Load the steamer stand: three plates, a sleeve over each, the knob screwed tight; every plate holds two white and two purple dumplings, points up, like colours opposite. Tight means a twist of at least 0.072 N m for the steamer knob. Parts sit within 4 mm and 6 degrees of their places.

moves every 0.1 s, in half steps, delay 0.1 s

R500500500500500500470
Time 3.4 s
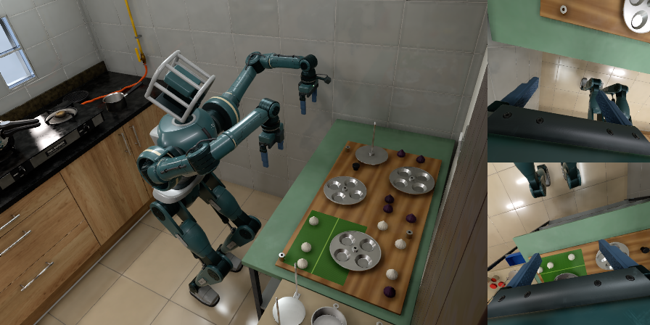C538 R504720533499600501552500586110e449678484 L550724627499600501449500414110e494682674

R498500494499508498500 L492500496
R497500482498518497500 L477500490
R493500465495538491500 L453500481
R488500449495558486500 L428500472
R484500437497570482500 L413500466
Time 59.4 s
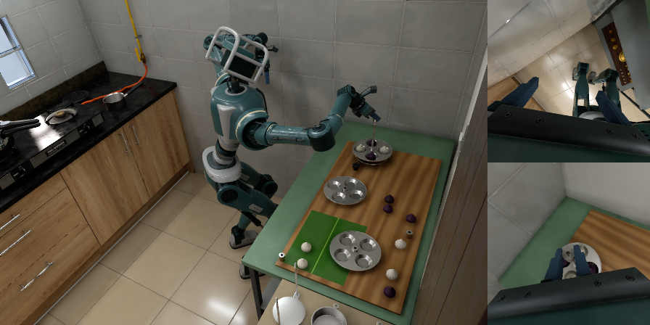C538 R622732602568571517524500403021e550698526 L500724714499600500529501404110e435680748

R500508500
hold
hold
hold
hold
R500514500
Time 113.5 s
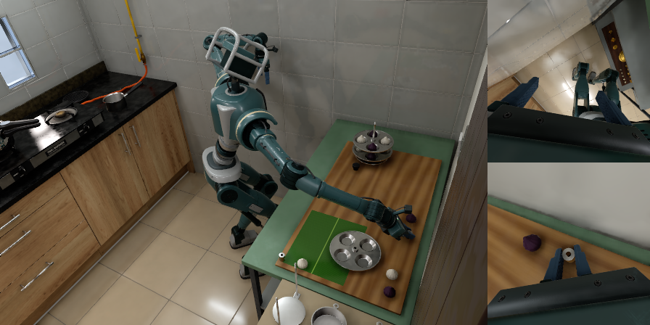C538 R626782478570571508511501401021e521719502 L500724714499600500529501404110e434680748

R500500500500500500495
R500500500500500500504
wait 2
R498484501
R500464507
R497440525
R494426548
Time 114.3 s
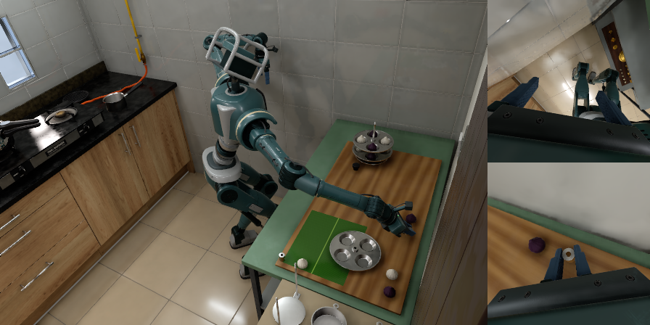C538 R625774481570571508511500401021e518717500 L500724714499600500529501404110e434680748

R491430570500498500500
R490442586500496500500
R489452594
R487460598503496500500
R487464601
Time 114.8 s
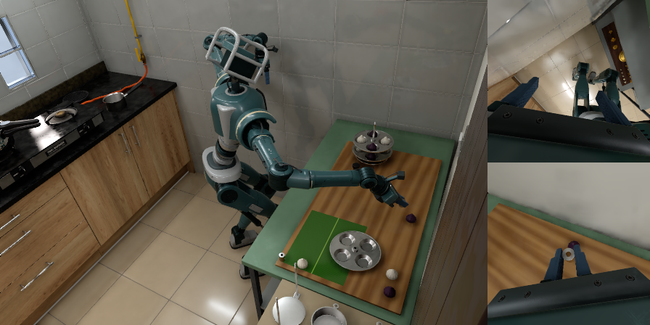C538 R622759505570571510514501401021e509715498 L500724714499600500529501404110e434680747

R488466603500496500500
R488466603500496500500
R488466603
R488466603501496502500
R490466601
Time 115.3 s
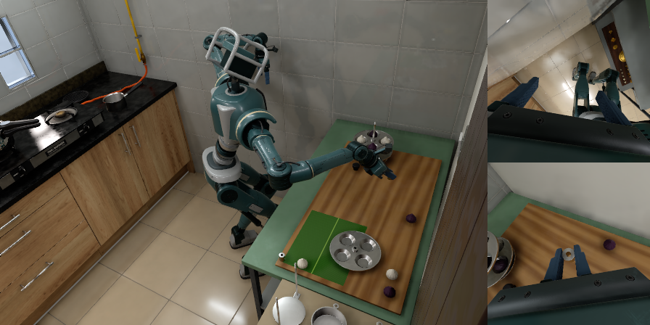C538 R619749533569571512517500401021e511714498 L500724714499600500529501404110e434680747

R488466600500496500500
R487464601
R487464601500496500500
R488466603
R490466601502496499500e560492529 Le500500500
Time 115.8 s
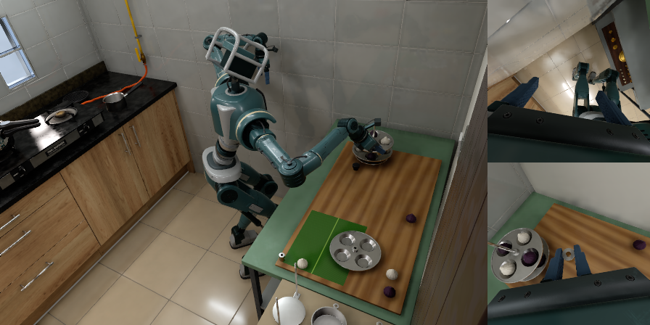C538 R615740558569571514520500402021e520715501 L500724714499600500529501404110e434680747

R490464601
R487464601500496500500
R487468601
R493468599501496502500
R495474592
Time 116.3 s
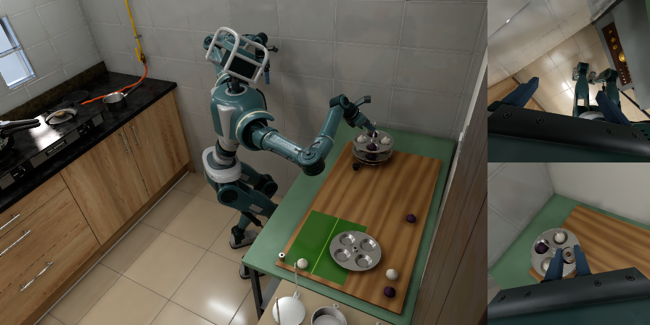C538 R612730589568571516523500403021e543712516 L500724714499600500529501404110e434680747

R501486567500498500500
R508496540
R506502518
hold
hold
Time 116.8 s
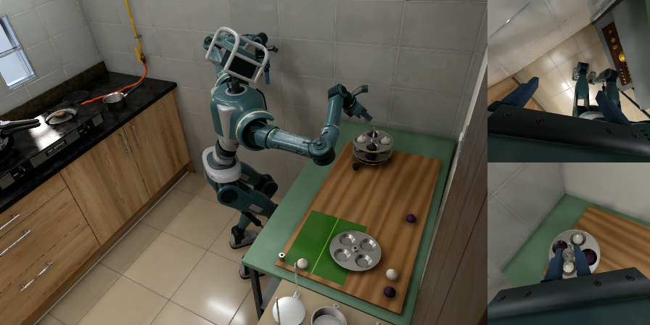C538 R613728600568572517524500403021e550711523 L500724714499600500529501404110e434680747

hold
R511500501
R525500506e507492510
R537500509
R541500511
R532506508
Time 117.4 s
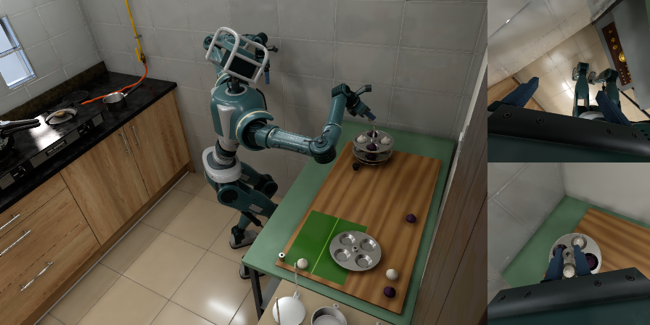C538 R619728601568572517524500403021e552710527 L500724714499600500529501404110e434680747

R519510505
R508514501
R503520500
R500520500
R499516498
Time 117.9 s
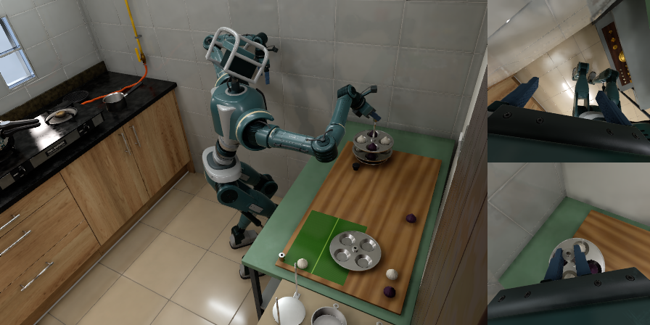C538 R623732602568571517524500403021e553712527 L500724714499600500529501404110e434680748

R499508498
hold
hold
R500516500
R500538500
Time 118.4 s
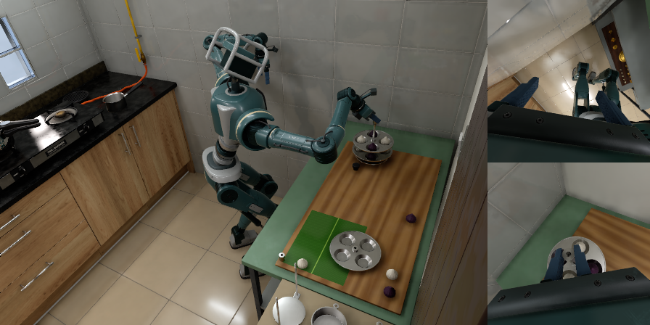C538 R623734602568571517524500403021e553713527 L500724714499600500529500404110e434680748

R500558500
R500568500
R500568500
R500560500
R500542500
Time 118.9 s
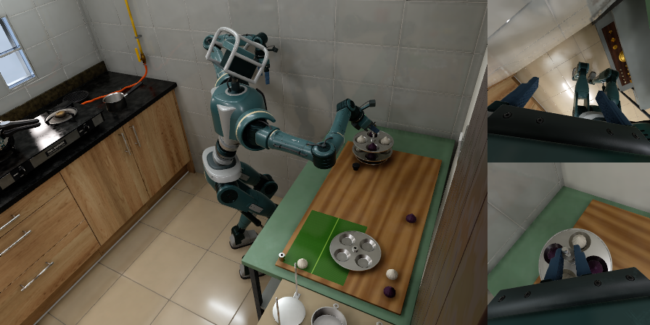C538 R623751602568571517524500403021e552719526 L500724714499600500529500404110e434680748

R500526500
hold
R500504500500500500513
R500502500
R500500500
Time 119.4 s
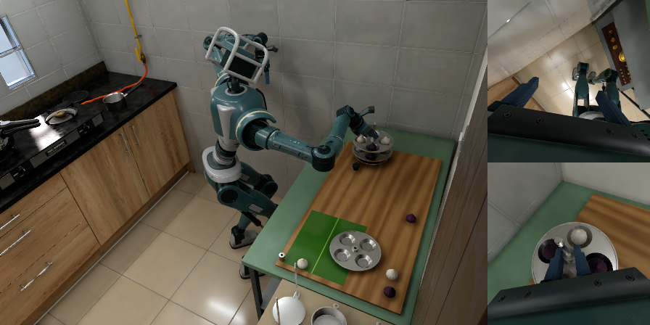C538 R623755602568571517524501403023e552721525 L500724714499600500529500404110e434680748

R500496500
hold
hold
hold
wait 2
R486490495
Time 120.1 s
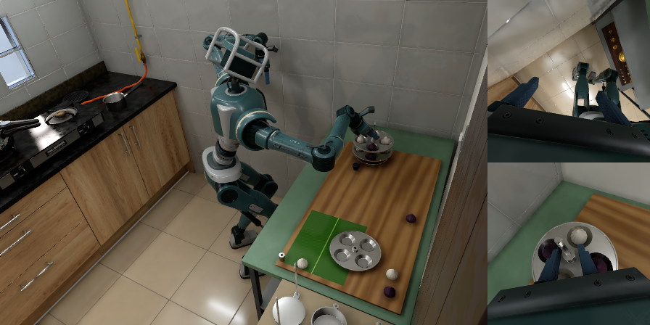C538 R623755602568571517524501403034e552720526 L500724714499600500529501404110e434680748

R470480490e488486484
R450462478500504500500e477478470
R438450465500508500503
R441446447500514500500
R455448431500520500500
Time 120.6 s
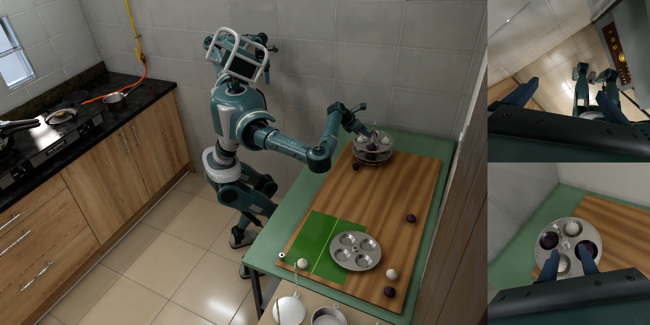C538 R611746596569571514520500402037e547717520 L500724714499600500529500404110e434680747

R475456418501526502500
R489468407501530502500
R489486400498528501500
R484498394498524501500
R478510393500522500500
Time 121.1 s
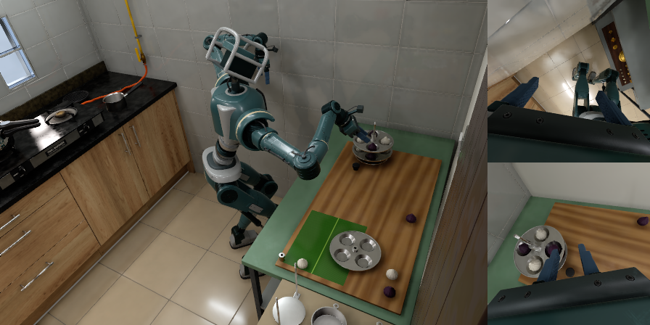C538 R604737568570571495493500400037e530714506 L500724714499600500529500404110e434680747

R474516394500518500500
R474520397500516500500
R470524399500516500500
R469526400498514501500
R469528400498512501500e408502482
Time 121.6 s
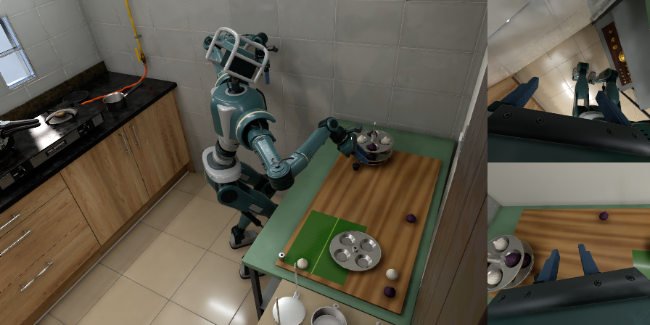C538 R596743539568571484477500403037e504714497 L500724714499600500529500404110e434680747

R469530400500514500500e413506489
R469528400500514500500
R469528400500514500500
R468528399500516500500
R468526399500516500500
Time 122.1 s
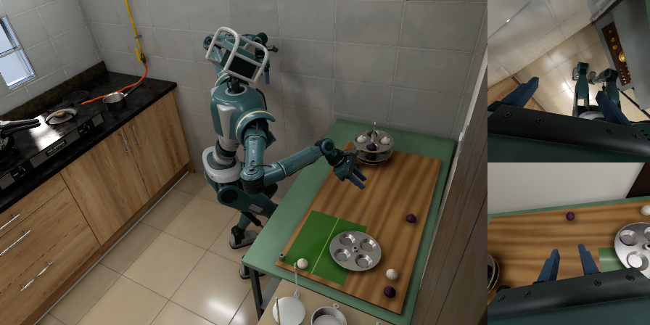C538 R587751511566571476464501407037e482714496 L500724714499600500529500404110e434680748

R468528399498516501500e448500507
R469528400500518500500e458508507
R470526399500520500500
R470526399500520500500
R469528400500522500500
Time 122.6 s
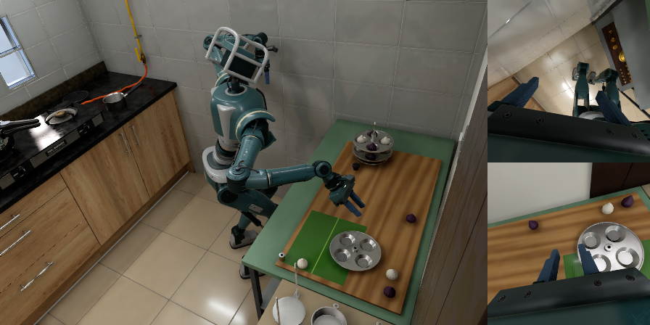C538 R579759483560571465449501414037e471714498 L500724714499600500529500404110e434679748

R470530402497522500500
R473534412497520500500
R482534441500514500500
R490528467500508500500e502510499
R496516488e502510499
